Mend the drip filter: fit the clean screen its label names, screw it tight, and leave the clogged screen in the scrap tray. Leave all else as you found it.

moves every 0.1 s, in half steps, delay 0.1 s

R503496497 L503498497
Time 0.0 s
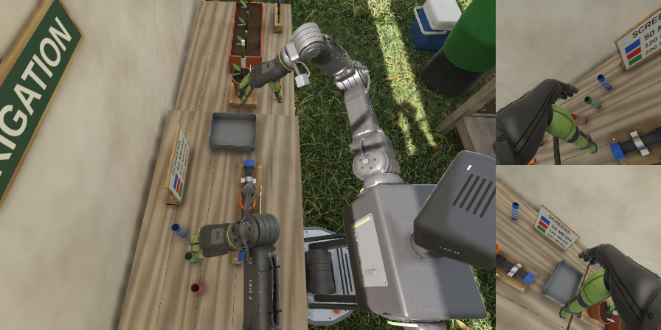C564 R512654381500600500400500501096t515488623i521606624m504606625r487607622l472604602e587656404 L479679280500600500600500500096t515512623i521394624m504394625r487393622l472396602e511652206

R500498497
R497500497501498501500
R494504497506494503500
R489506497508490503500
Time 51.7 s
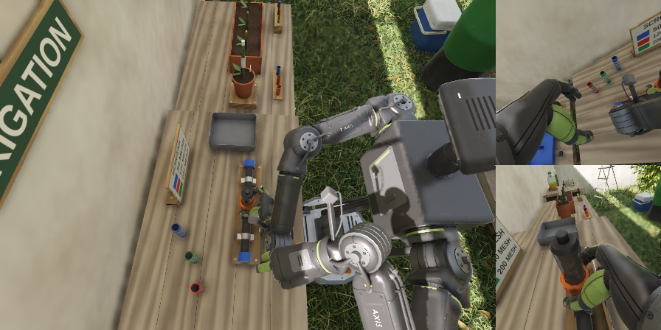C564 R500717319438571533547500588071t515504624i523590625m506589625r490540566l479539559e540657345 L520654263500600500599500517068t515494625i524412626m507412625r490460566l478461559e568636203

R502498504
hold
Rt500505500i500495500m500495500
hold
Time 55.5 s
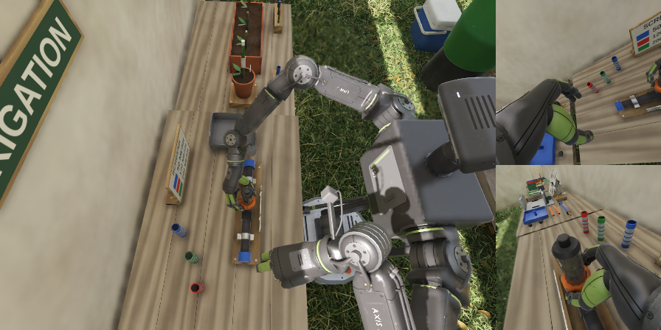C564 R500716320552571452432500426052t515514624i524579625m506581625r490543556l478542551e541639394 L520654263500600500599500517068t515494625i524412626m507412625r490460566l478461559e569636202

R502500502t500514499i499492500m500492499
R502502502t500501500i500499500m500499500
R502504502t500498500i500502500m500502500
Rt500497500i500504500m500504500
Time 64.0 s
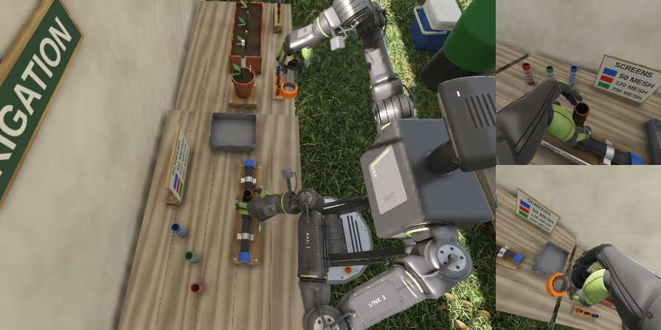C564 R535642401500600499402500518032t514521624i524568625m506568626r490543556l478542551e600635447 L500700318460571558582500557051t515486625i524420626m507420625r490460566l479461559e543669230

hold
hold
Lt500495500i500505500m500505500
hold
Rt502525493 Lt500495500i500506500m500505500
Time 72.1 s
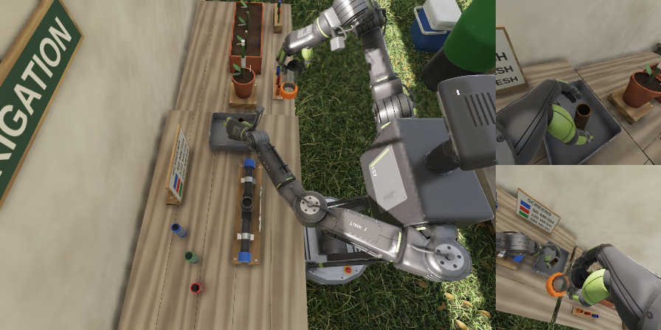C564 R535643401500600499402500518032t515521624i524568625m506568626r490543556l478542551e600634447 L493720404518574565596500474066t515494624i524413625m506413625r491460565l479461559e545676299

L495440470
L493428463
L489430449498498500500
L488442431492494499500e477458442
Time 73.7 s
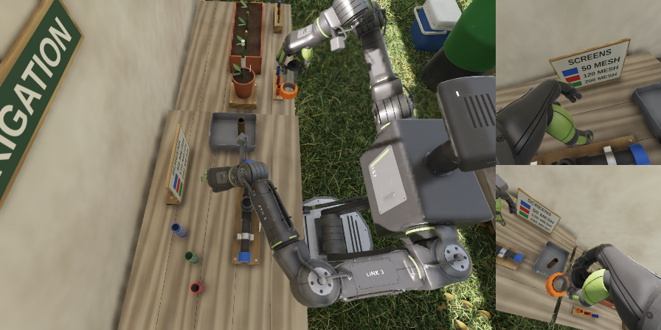C564 R535642401500600499402500518032t515521624i524568625m506568626r490543556l478542551e600634447 L476698328501594534599493515066t515494624i524413625m506412625r491460565l479461559e537650248

L480492393482480498500
L480494393480480498500
L478492394480482498500
L478494392482482496500e512484473
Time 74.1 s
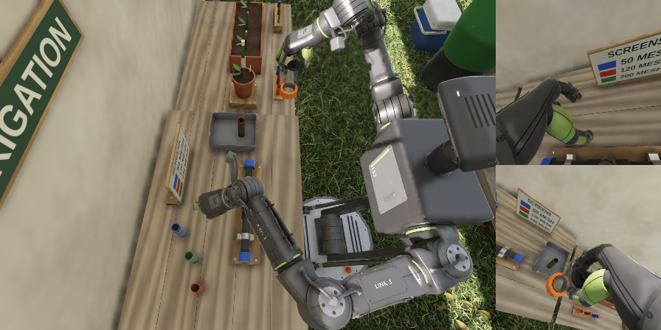C564 R535643401500600499402500518032t515521624i524568625m506568626r490543556l478542551e600634447 L472698308499598522596494529066t515494624i524413625m506412625r491460565l479461559e539647239

L478492392482482498500
L478492394480482498500
L478496396480482498500
L478502396482482498500
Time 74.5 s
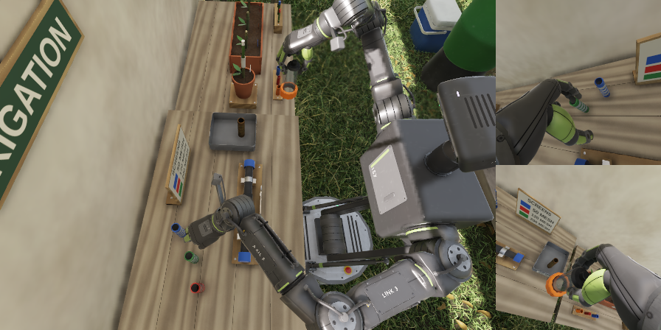C564 R535642401500600499402500518032t515521624i524568625m506568626r490543556l478542551e600635447 L466697284500600508591497542066t515494624i524413625m506412625r491460565l479461559e542645234

L481512401486486499500e508502479
L484520409e511508471
L484526415498498500500e513518467
L486534417e515520466
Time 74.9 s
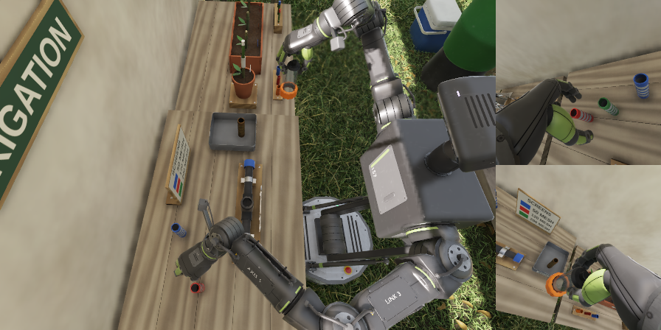C564 R535643401500600499402500518032t515521624i524568625m506568626r490543556l478542551e600635447 L462700264500600500587500549066t515494624i524413625m506412625r491460565l479461559e544647227

L487532429
L491528445
L495516464
L499506484
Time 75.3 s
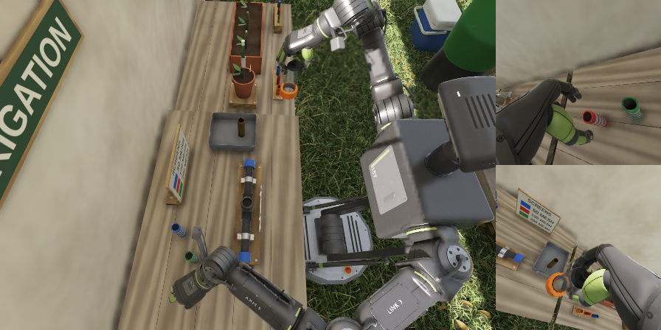C564 R535642401500600500402500518032t515521624i524568625m506568626r490543556l478542551e600635447 L459707250500600500587500550066t515494624i524413625m506412625r491460565l479461559e546650223

hold
hold
hold
hold
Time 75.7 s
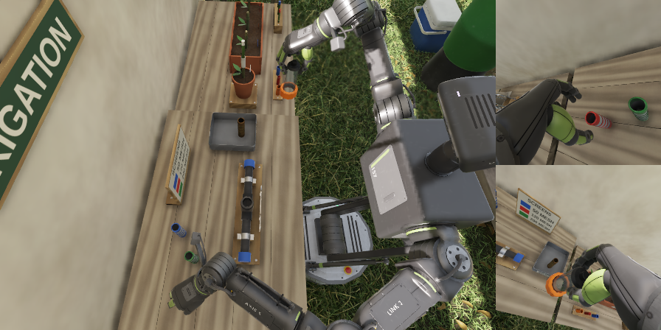C564 R535642401500600499402500518032t515521624i524568625m506568626r490543556l478542551e600635447 L459708249500600500587500550066t515494624i524413625m506412625r491460565l479461559e546651222

hold
L500498502
hold
hold
hold
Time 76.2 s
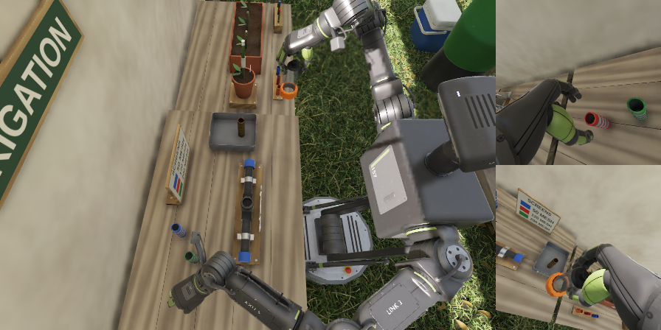C564 R535642401500600499402500518032t515521624i524568625m506568626r490543556l478542551e600635447 L458708249500600500587500550066t515494624i524413625m506412625r491460565l479461559e546651223

L506514499t500495500i500505500m500505500
L508532501
L506546499t500495500i500505500m500505500
L502550500t500495500i500505500m500505500
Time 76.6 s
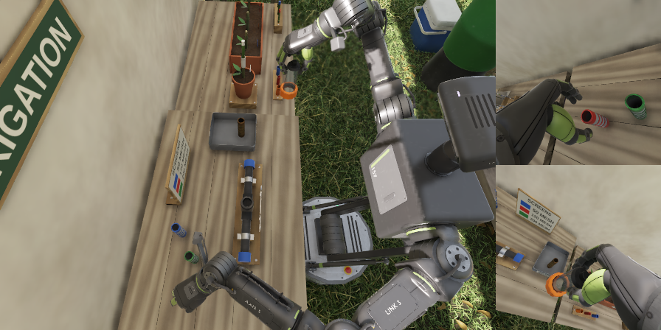C564 R535642401500600499402500518032t515521624i524568625m506568626r490543556l478542551e600635447 L459714249500600500587500550057t516489624i524418625m506417626r491460565l479461559e546653223

L502544500i500505500m500505500
L502532500502500502500t499496500i500505500m500505500
L502516498t499496500i500505500m500505500
L502504498t500496500i500505500m500506500
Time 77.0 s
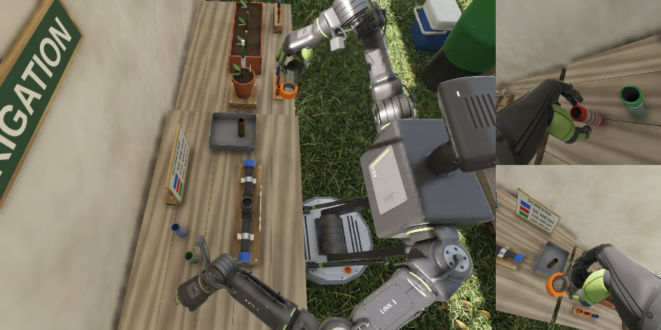C564 R535642401500600500402500518032t515521624i524568625m506568626r490543556l478542551e600635447 L459721250500600500587500550045t515484624i524424625m506424626r491460565l479461559e546657223

Lt500496500i500505500m500506500
Lt500496500i500505500m500506500
Lt500496500i500505500m500506500
Ri498487497m500488496 Lt500496500i500505500m500506500
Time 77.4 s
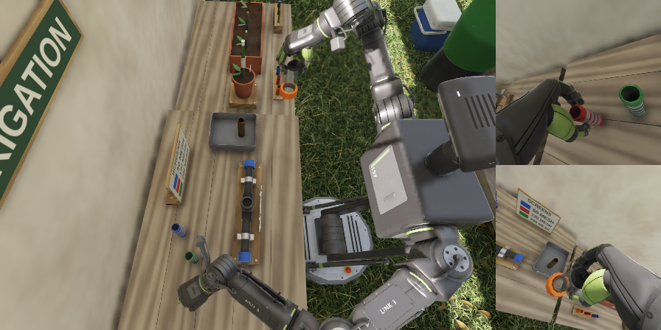C564 R535642401500600500402500518032t515521624i524568625m506568626r490543556l478542551e600635447 L459721250500600500587500550033t515479624i524431625m506431626r491460565l479461559e546658223

Lt500495500i500505500m500506500
Lt500495500i500505500m500506500
Lt500495500i500505500m500506500
Lt500500499i500505500m500500499
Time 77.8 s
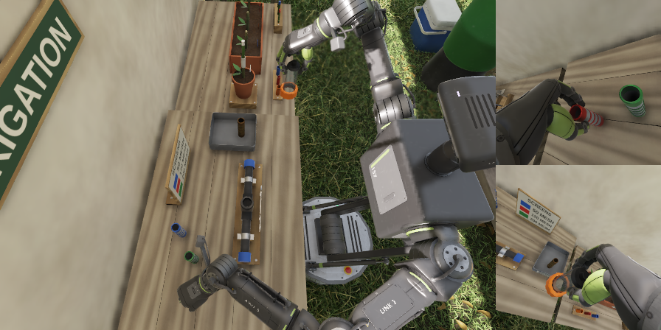C564 R535642401500600499402500518032t515521624i524568626m507568626r490543556l478542551e600635447 L459721250500600500587500550025t515477625i524436626m506437626r491460565l479461559e546658223

Lt500495499i500501499m500503498
Lt501488498i499503499m500505498r499500499l500499499
Lt501483496i499505498m500508497r500500497l501500497
L504492500t501483496i499507498r500500497l501500497
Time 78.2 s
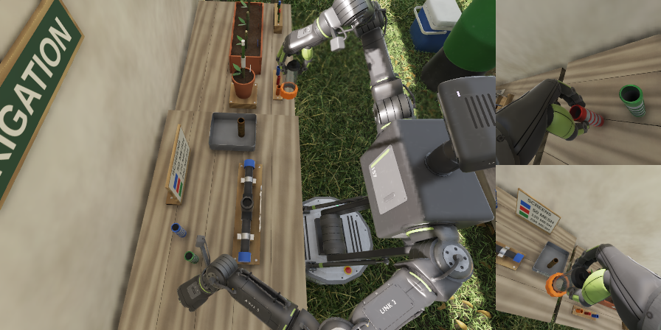C564 R535642401500600499402500518032t515521624i524568626m507568626r490543556l478542551e600635447 L459721250500600500587500550023t515475624i524437625m507437626r490460564l479461558e546658223

L504470498m499509497r500500497l501499497e500482500
L504444502t501485497r500500497l501500498e502466500
L512426517r500500497l500500498
L525420536
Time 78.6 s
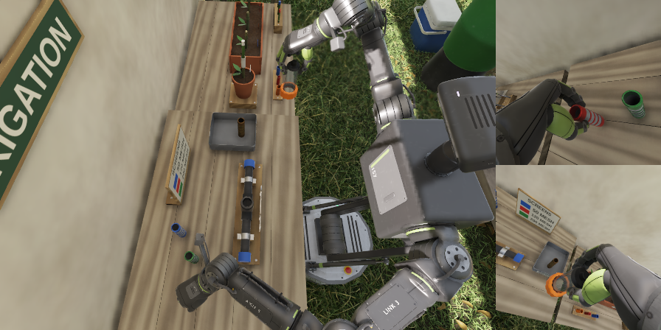C564 R535642401500600500402500518032t515521624i524568626m507568626r490543556l478542551e600635447 L460712251499600501587500550023t515475625i524437625m506437626r490460560l479461555e546652222

L540432563t501485496r500499497l500500498
L552450584
Rt503525493i497487496 L555460593e490470527
L555462593r499499498l500499499e487468535
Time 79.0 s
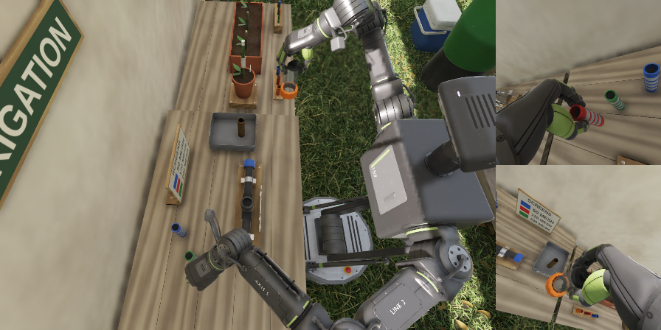C564 R535642401500600500402500518032t515521624i524568626m507568626r490543556l478542551e600635447 L470700268499600501587500550023t515475625i524437625m506437626r491459558l479461553e546645225

L557462591
L557462591
L557462591r500498499l500499499
L556464589e485472556
